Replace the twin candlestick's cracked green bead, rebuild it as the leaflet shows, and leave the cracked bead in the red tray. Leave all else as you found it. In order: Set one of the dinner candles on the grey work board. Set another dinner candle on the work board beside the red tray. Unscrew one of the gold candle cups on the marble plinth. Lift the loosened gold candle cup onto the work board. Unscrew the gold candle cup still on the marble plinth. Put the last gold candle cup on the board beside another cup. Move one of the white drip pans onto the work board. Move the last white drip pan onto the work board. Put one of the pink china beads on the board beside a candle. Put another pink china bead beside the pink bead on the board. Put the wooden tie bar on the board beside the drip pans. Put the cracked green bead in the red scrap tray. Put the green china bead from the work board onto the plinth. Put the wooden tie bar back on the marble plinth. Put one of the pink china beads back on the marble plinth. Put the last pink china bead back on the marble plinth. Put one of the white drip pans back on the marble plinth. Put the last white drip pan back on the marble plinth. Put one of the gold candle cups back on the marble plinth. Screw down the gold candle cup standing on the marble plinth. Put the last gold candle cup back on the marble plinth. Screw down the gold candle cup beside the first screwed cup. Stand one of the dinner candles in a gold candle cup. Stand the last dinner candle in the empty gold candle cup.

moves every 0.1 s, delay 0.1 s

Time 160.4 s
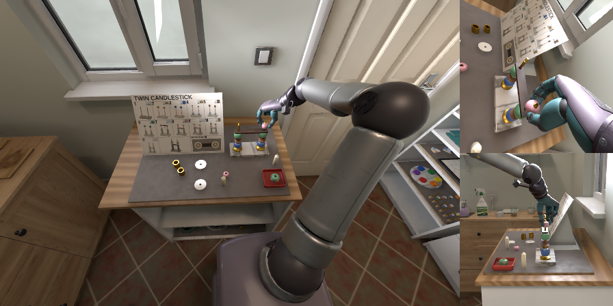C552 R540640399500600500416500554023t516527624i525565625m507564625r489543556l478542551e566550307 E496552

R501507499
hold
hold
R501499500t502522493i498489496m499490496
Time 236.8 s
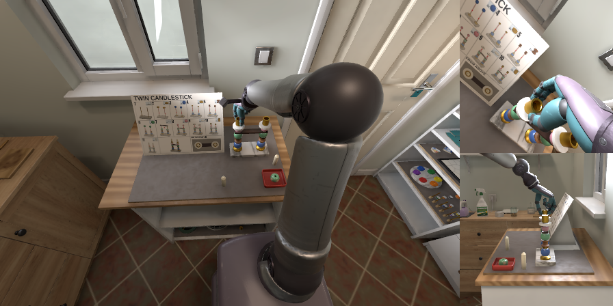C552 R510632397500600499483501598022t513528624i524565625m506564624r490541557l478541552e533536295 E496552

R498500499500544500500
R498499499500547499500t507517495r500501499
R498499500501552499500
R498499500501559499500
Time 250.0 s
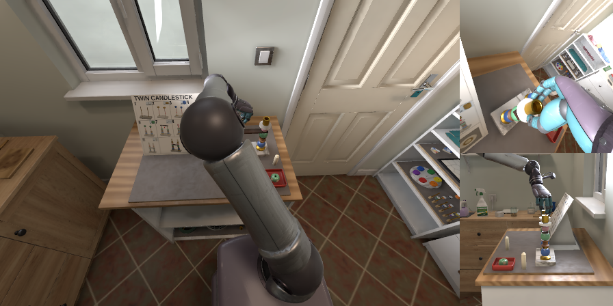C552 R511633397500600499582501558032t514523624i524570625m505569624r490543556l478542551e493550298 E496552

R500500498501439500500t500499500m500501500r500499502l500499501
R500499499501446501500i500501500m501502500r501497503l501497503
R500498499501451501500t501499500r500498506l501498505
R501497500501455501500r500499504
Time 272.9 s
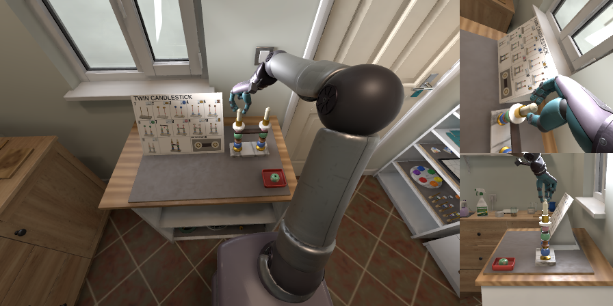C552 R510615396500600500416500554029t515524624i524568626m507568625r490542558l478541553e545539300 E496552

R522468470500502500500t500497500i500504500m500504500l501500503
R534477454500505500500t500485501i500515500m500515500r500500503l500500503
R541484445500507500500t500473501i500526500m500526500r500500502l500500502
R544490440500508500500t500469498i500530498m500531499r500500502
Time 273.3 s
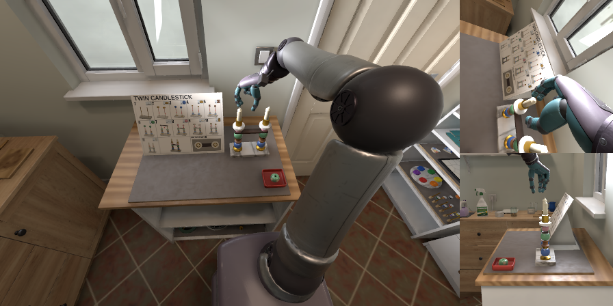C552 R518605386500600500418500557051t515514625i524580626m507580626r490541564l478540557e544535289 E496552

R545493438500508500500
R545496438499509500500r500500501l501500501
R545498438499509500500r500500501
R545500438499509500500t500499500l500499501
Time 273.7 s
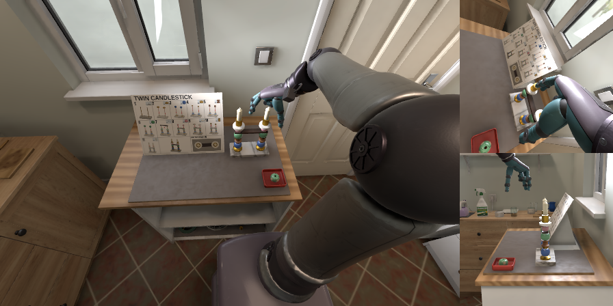C552 R533602365500600501424500565096t515488623i524605624m507606625r490540565l479540559e539530269 E496552

R544502439499508500500l500499501
R538506448500506500500
R530509459499505500500
R519508475
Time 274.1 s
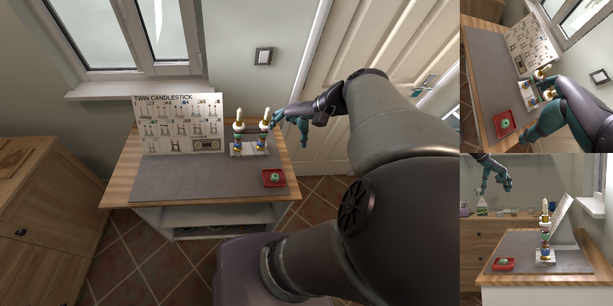C552 R547603346500600501430499572096t515488623i524606624m507607625r490540566l479539560e531530254 E496552

hold
hold
hold
hold
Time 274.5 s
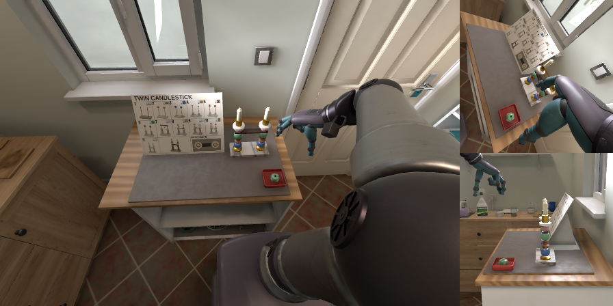C552 R550605341500600500432500573096t515488623i524606624m507607625r490540566l479539560e529530251 E496552

hold
hold
R501500500
hold
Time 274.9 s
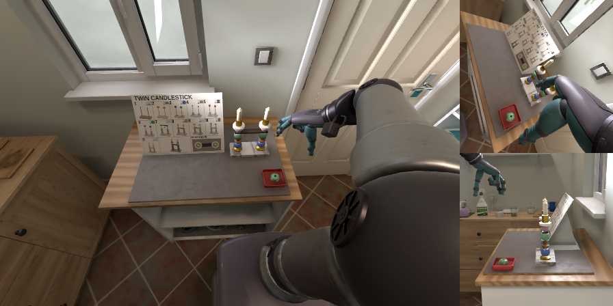C552 R550605341500600500432500573096t515488623i524606624m507607625r490540566l479539560e529530251 E496552

hold
hold
hold
hold
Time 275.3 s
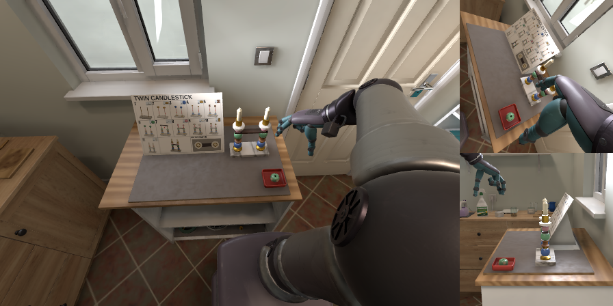C552 R550605341500600500432500573096t515488623i524606624m507607625r490540566l479539560e529530251 E496552

done
